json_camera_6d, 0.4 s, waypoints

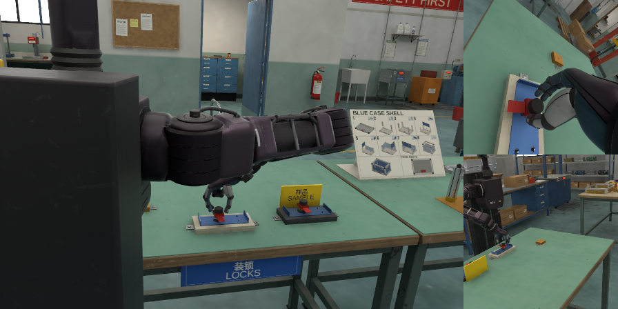R -37 152 1008, -5 95 30, -97 -12 23, 32, tips 13 17 105, 20 61 105, 5 62 105, -9 34 55, -18 33 50. Base. Camera 504, 5 -95 -30
{"arm": {"position": [-0.037, 0.152, 1.008], "rotation": [-0.251, 0.278, -0.927, -0.967, -0.118, 0.227], "gripper": 0.032, "thumb": [0.013, 0.017, 0.105], "index": [0.020, 0.061, 0.105], "middle": [0.005, 0.062, 0.105], "ring": [-0.009, 0.034, 0.055], "little": [-0.018, 0.033, 0.050]}, "base": [0.000, 0.000, 0.000]}

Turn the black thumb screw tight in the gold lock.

{"arm": {"position": [-0.037, 0.152, 1.008], "rotation": [-0.252, 0.278, -0.927, -0.967, -0.117, 0.227], "gripper": 0.003, "thumb": [0.015, 0.044, 0.097], "index": [0.018, 0.043, 0.101], "middle": [0.005, 0.045, 0.101], "ring": [-0.009, 0.034, 0.053], "little": [-0.018, 0.033, 0.048]}, "base": [0.000, 0.000, 0.000]}
